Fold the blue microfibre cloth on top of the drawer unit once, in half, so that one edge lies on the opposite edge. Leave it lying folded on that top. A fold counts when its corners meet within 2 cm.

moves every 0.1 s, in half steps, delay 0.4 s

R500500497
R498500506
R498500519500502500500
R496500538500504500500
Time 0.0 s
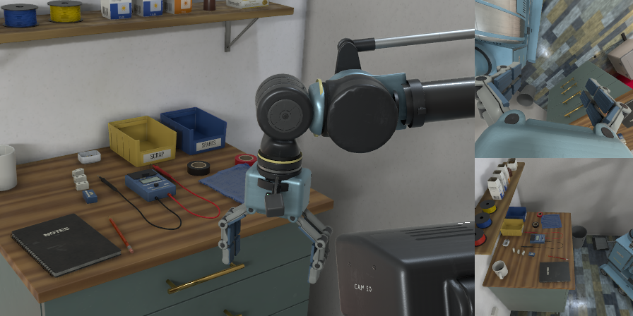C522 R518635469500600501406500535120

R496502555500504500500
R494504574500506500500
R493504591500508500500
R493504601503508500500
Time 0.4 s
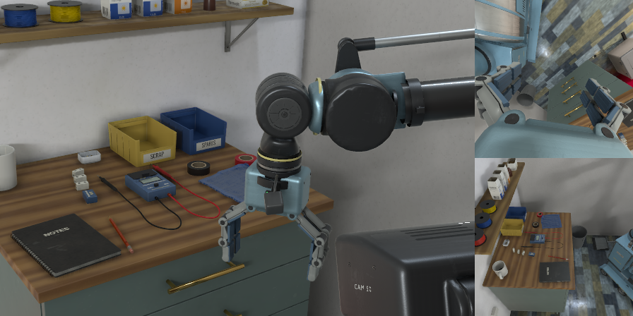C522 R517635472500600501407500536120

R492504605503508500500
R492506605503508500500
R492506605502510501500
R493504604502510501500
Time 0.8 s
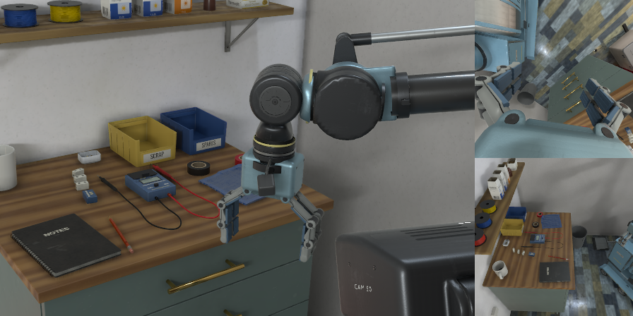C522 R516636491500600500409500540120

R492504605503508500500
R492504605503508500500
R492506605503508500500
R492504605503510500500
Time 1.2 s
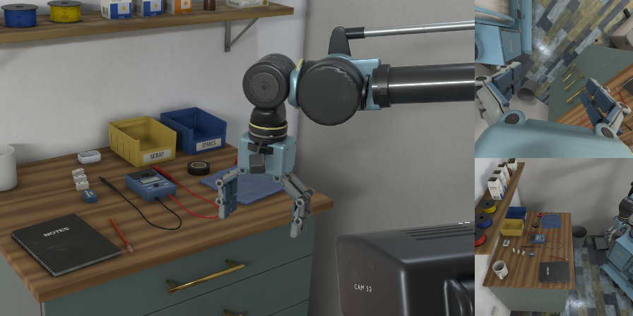C522 R515637510500600500411500546120

R492504605501510498500
R492504605501508498500
R492504605503508500500
R491504604503508500500
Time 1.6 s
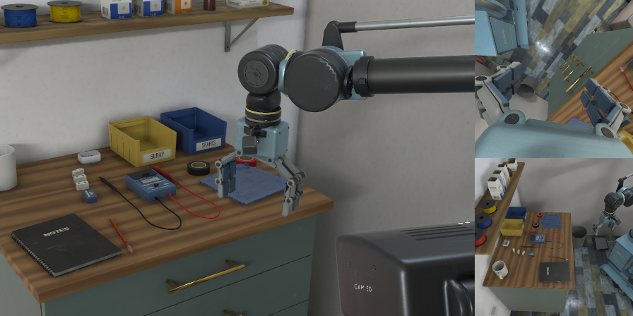C522 R514638532500600500414500551120

R491504604502508501500
R492506605502508501500
R493504604503510500500
R492504605503510500500
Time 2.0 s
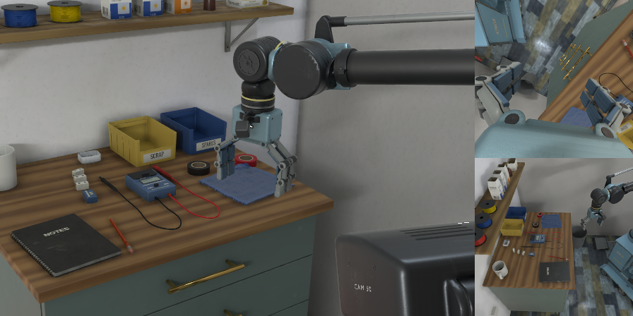C522 R513639554500600500417500556120

R491504604501508498500
R493506598500508500500
R493504588502508501500
R495502569503506500500
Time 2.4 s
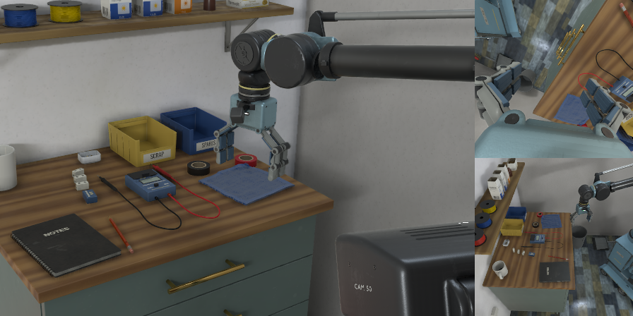C522 R512640579500600500421500562120

R492502552503504500500
R496500535
R499500522
R498498509
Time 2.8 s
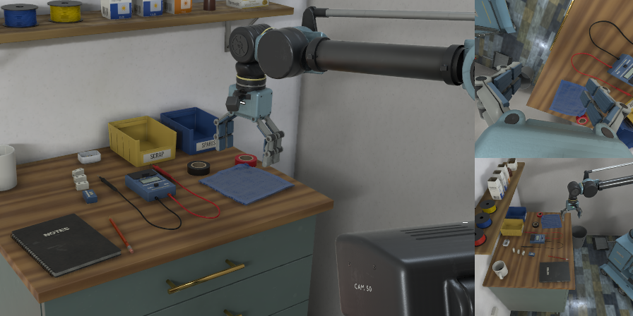C522 R511642598500600499425500566120

R498500503
R498498499500502500500
hold
hold
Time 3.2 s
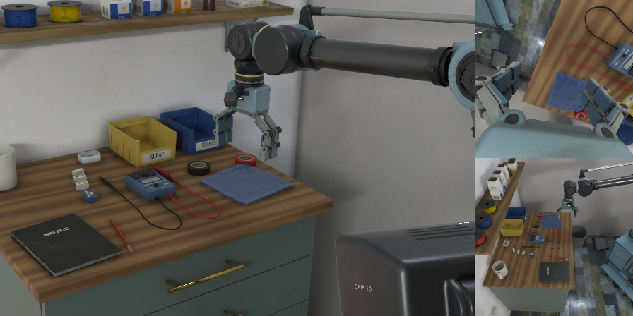C522 R510642603500600500425500566120

hold
hold
hold
R498498496
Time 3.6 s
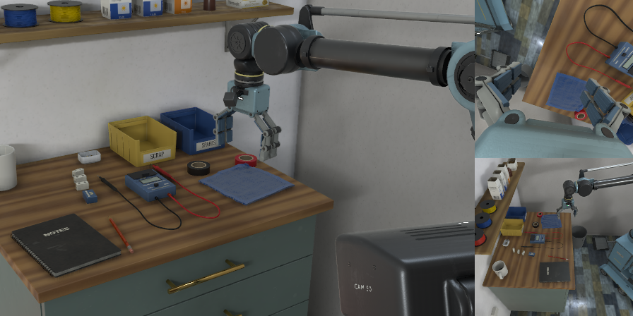C522 R510642604500600500426500567120

hold
hold
hold
R505502506500500500492
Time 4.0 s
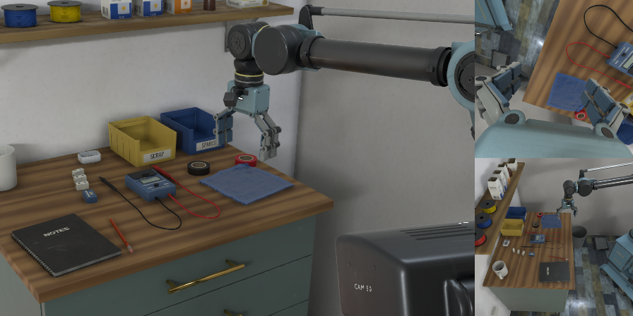C522 R510642603500600500426500567120

R514510518500500500473
R524520534500502500500
R531528544500504500460
R540536556
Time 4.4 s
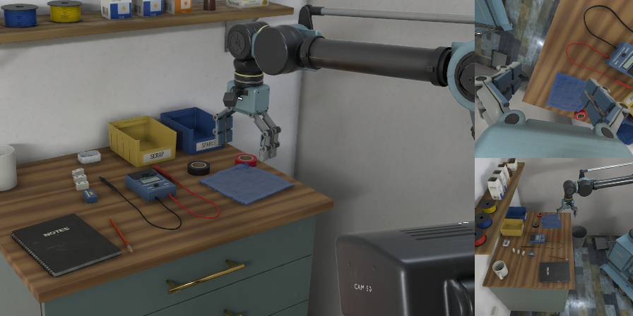C522 R510642603500600500426500567120

R545544563501504498460
R547552564501504498476
R543554559501504498471
R536556548500504500500
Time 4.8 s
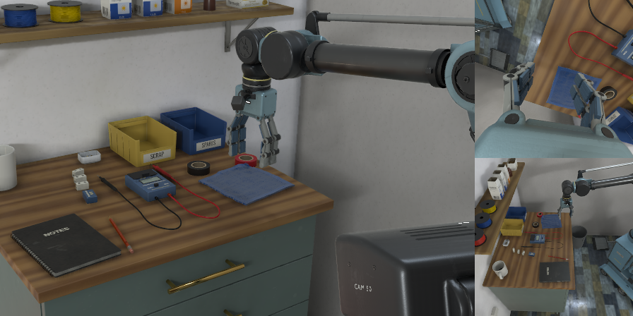C522 R517648613500600500427500568065

R526552535500504500500
R517542521
R507532510503502500500
R503520502
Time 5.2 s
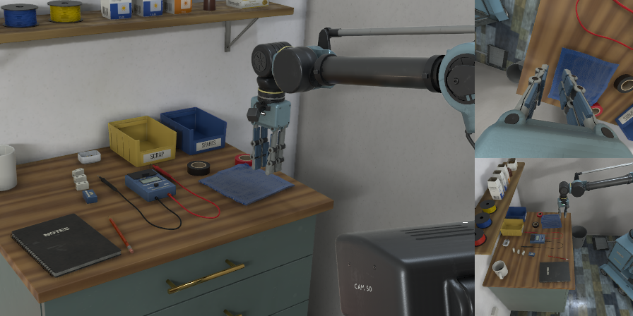C522 R525658624500600500429500570025

R500510500
R498502499
hold
hold
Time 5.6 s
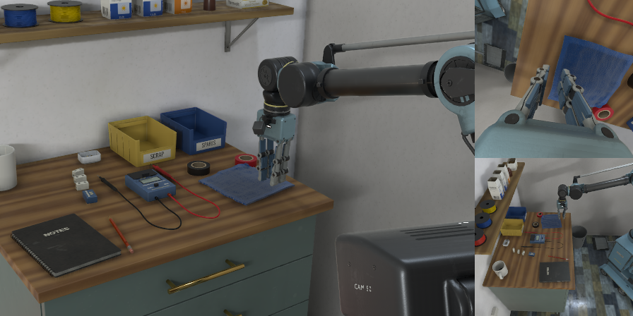C522 R528667628500600500430500572026

R502514504
R505530509
R507534508
R503526502
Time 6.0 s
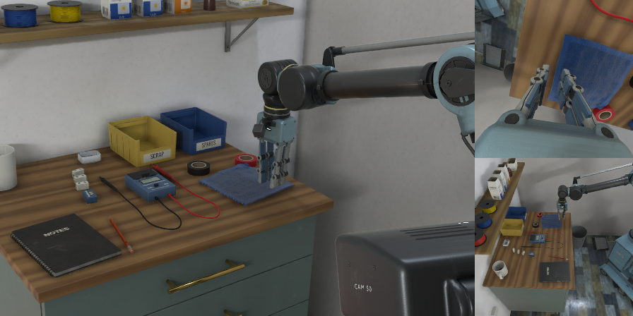C522 R528668629500600500430500572026

R498522499
R498520499
R500516497
R500514497
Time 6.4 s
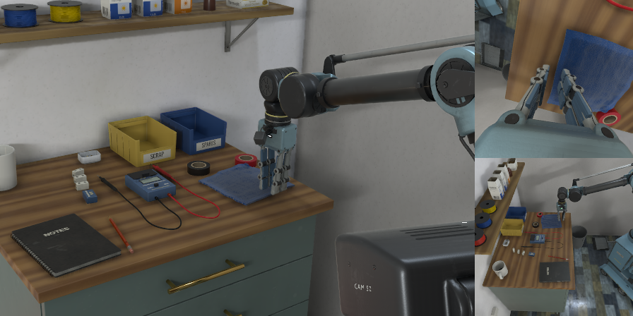C522 R529673630500600500430500572026

R500514497
R498514499498500499495
R497514500
R496514502497500498489
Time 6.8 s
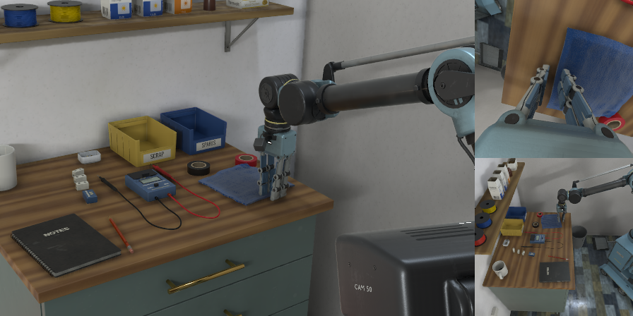C522 R529677630500600501430499572026

R496514502
R495514504498500499495
R491516505
R491514505
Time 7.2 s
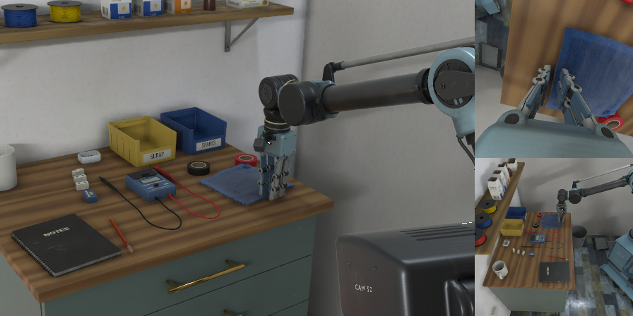C522 R529677630499600501430499572018

R491516505
R492516507
R494514505
R495512504
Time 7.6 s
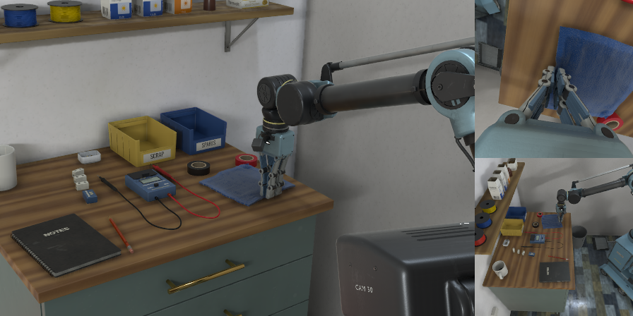C522 R528677631500600501430499572007

R496508502
R497502500
R500494497
R506486492500500500495
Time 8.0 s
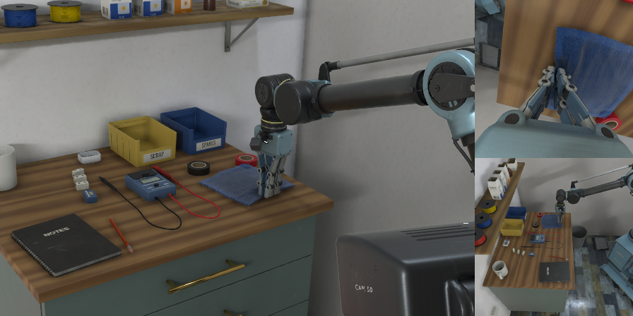C522 R527677632500600501430500572007

R519480479
R529478469
R534482463
R531486466
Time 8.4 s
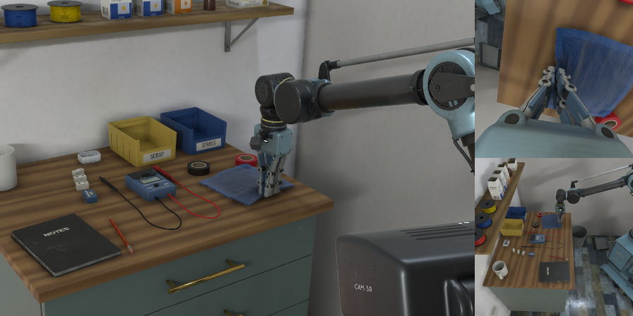C522 R528676632500600500430500572003

R522494474
R511500486
R503502492
hold
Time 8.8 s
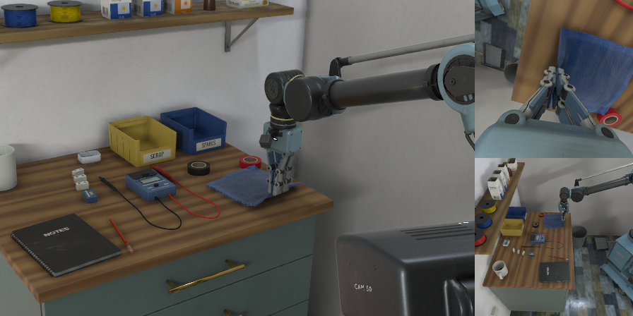C522 R534673625500600501430499572002

hold
hold
hold
hold
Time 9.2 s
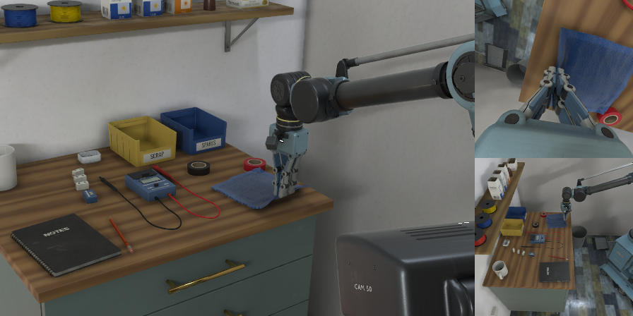C522 R536673623500600500430500572002

R488490509
R477484520
R462484536
R451488548500502500500
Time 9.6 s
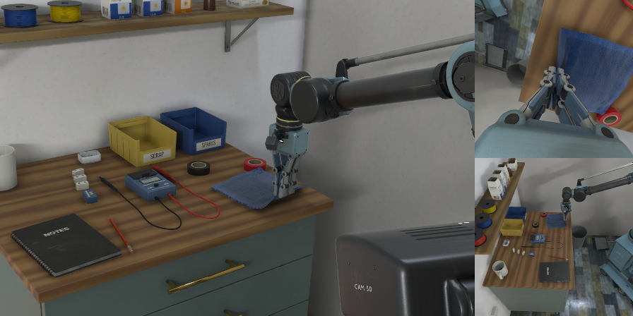C522 R536673623500600500430500572002

R440496558500504500500
R436500560
R436504560502504501500
R440506558
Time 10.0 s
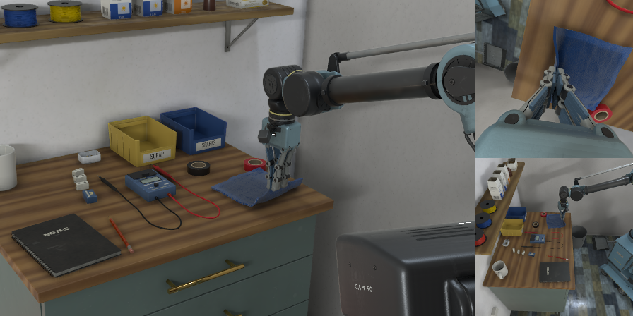C522 R529670631500600500430500572002

R449508549502502501500
R459508537
R473504522502502501500
R486502512
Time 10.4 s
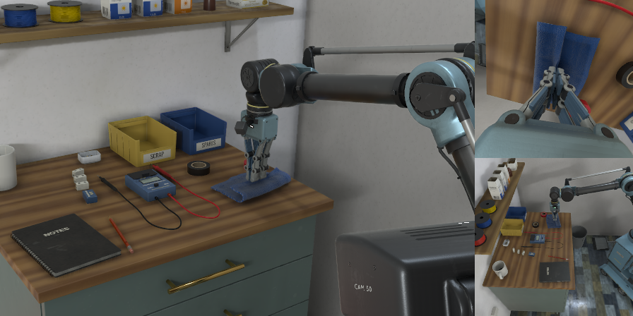C522 R518671642501600500432501573002

R495500504
R497498500
hold
hold
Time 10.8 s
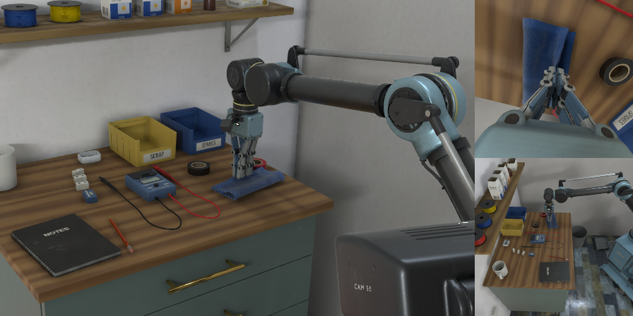C522 R510673649500600500433500574002

hold
R496500502
R491504505
R490506507
R492506507
R495506504
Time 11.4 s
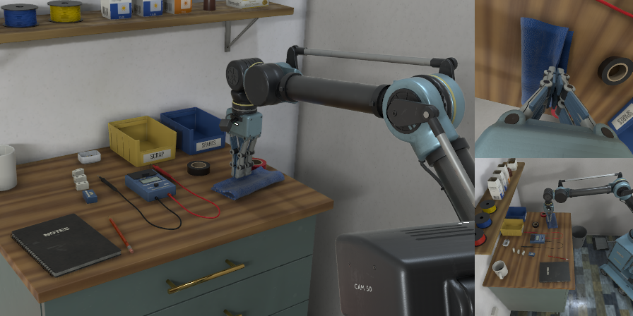C522 R510673650500600500433500574002

R496504502500500500512
R493500502
R492494507500500500512
R494486505
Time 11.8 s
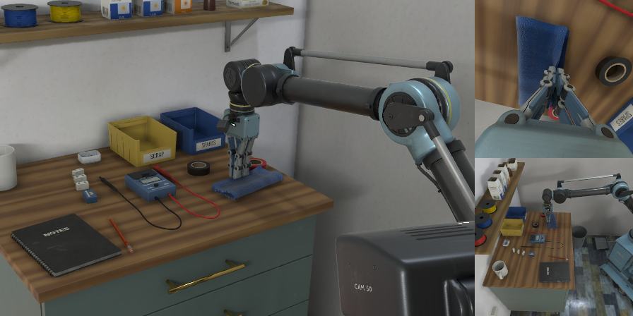C522 R508674651500600500433500574002

R496476502500500500523
R495458496
R490440490500500500540
R479422471500500500540
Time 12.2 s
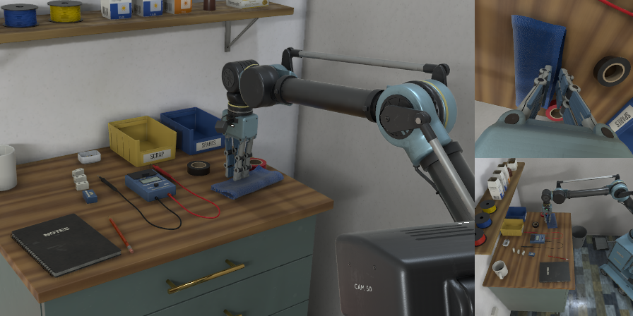C522 R507674653500600500433500574020

R467418452502500501540
R459432438502500501538
R458454437500500500524
R463474446
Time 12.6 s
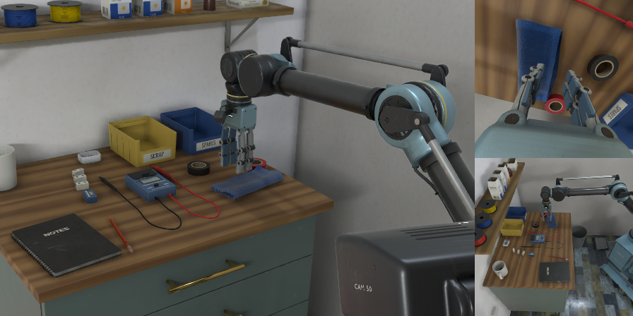C522 R505665652500600500433500574066

R470484457
R482492474
R491496485
R498498493
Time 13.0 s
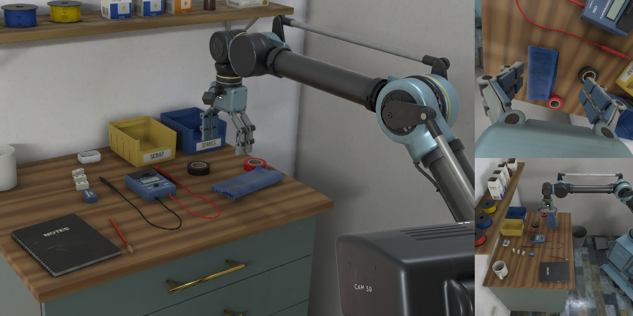C522 R497652640500600500433500574120

R498498496
hold
hold
hold
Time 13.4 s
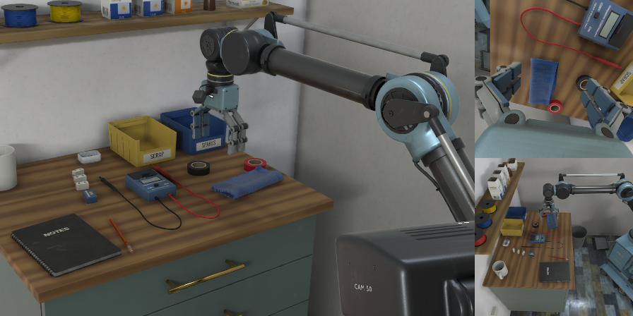C522 R494651636500600500433500574120

hold
hold
hold
hold
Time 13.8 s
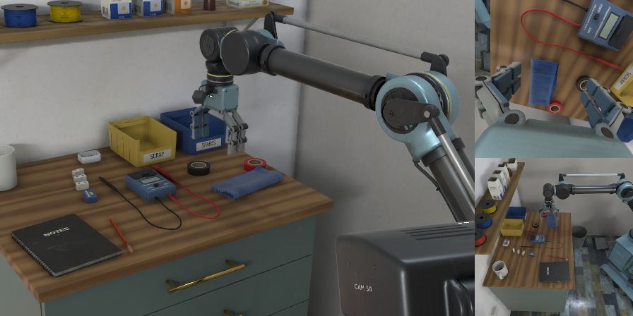C522 R494651635500600500433500574120

hold
hold
hold
hold
hold
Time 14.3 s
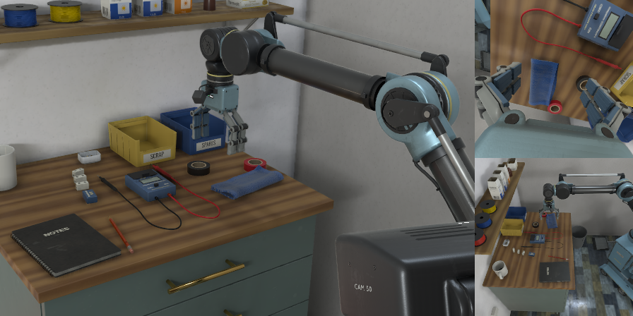C522 R494651636500600500433500574120

hold
hold
hold
hold
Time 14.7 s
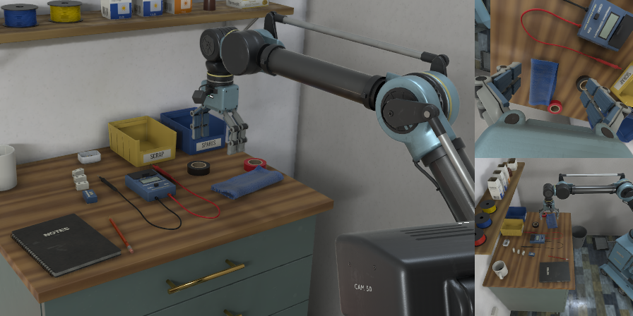C522 R494651636500600500433500574120

hold
hold
hold
hold
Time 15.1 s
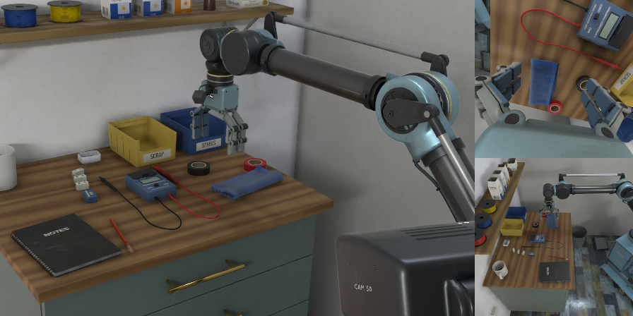C522 R494651636500600500433500574120

done
